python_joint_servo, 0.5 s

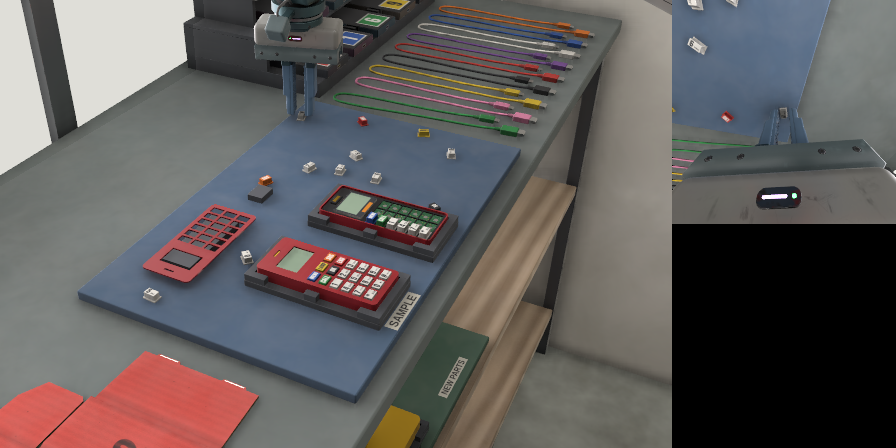R joints 13 64 4 46 -4 69 67, 746 -136 34, 0 0 -100, 98 22 0, 14. Torso joints 482. Camera 302 816 556, 31 -76 -57, -92 -38 0
arm.servo_j([0.220, 1.120, 0.064, 0.810, -0.063, 1.212, 1.177])
arm.gripper.move(0.014)
torso.move(0.482)

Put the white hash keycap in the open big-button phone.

arm.servo_j([0.221, 1.123, 0.063, 0.821, -0.062, 1.198, 1.176])
